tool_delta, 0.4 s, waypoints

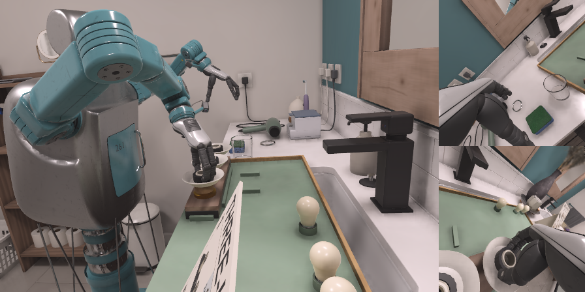R -66 259 671, 0 100 0, 44 0 -90, 42, tips 14 18 124, 24 75 125, 6 75 125. L -3 141 1178, 0 100 0, -99 0 11, 96, tips 15 12 123, 21 -106 124, 4 -106 125. Base. Camera 368, -3 28 96, 100 9 0

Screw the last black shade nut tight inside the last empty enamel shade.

R499499499500500582485t502523495i499488497m500488496 L500500500500500500500
